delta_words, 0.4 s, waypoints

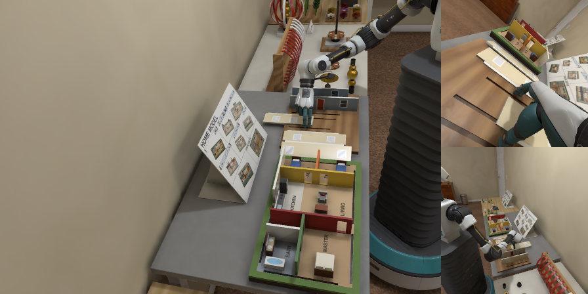R 275 1043 1449, 0 100 -1, -26 -1 -96, 96, tips 15 -9 124, 24 100 125, 6 105 125, -10 42 60, -22 40 54. Base. Camera 1078, -7 62 78, 99 12 0

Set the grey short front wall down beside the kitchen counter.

R left 117 up 5 away 40 tipaway 1 cw 1 close 2t500501500i500501500m500497501r500498506l501499505 B500500500
